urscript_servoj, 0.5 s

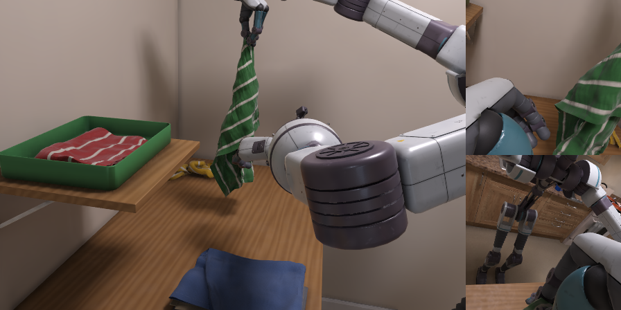R joints 132 38 -104 65 141 -116 -109, 703 -277 591, 3 -2 -100, -83 56 -4, 0, tips 19 47 154, 30 61 154, 6 60 154. L joints 93 40 -97 120 21 -42 131, 630 -121 265, 1 -78 -62, -100 -3 2, 40, tips 21 -28 153, 30 -88 154, 6 -88 155. Torso joints 525. Base. Camera 468 974 669, 20 -92 -33, -97 -23 4
servoj([2.3104, 0.6613, -1.8188, 1.1308, 2.4575, -2.0178, -1.9079]) # right
rq_move(255) # right
set_thumb([0.019, 0.047, 0.154]) # right
set_index([0.030, 0.061, 0.154]) # right
set_middle([0.006, 0.060, 0.154]) # right
servoj([1.6241, 0.6899, -1.6975, 2.0954, 0.3647, -0.7293, 2.2826]) # left
rq_move(169) # left
set_thumb([0.021, -0.028, 0.153]) # left
set_index([0.030, -0.088, 0.154]) # left
set_middle([0.006, -0.088, 0.155]) # left
set_torso([0.525])
set_base([0.000, 0.000, 0.0000])

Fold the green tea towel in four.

servoj([2.3847, 0.6260, -1.9635, 1.1270, 2.5030, -2.0206, -2.0469]) # right
set_thumb([0.023, 0.063, 0.148]) # right
set_index([0.029, 0.050, 0.150]) # right
set_middle([0.007, 0.056, 0.152]) # right
servoj([1.6201, 0.6915, -1.6959, 2.0895, 0.3598, -0.7096, 2.2807]) # left
rq_move(170) # left
set_base([0.000, 0.000, 0.0002])
